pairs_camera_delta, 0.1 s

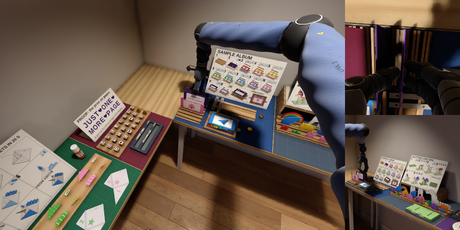R 162 -159 1059, 0 66 75, 41 -69 60, 6, tips 0 -15 177, 15 14 178, -15 13 178. Base. Camera 1591, 0 -66 -75

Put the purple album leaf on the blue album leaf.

position x=+0 y=-1 z=+0 rotation rx=+0.1 ry=+0.0 rz=+0.0 grip=-2 thumb thumb_x=+0 thumb_y=+2 thumb_z=+0 index index_x=+0 index_y=-2 index_z=+0 middle middle_x=+0 middle_y=-2 middle_z=+0
